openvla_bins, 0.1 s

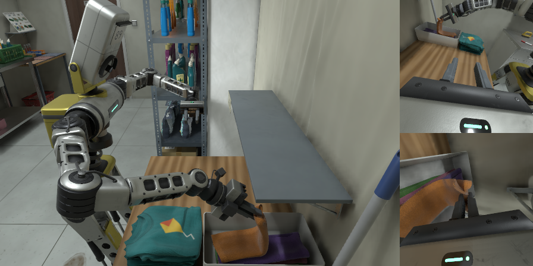R 162 236 771, 85 48 22, 53 -75 -39, 8. L -39 -57 1202, -2 68 -74, -100 0 3, 39. Base. Camera 1559, -1 -89 -45

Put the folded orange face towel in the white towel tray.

134 132 130 128 127 130 9 128 128 128 128 128 128 90 128 128 128
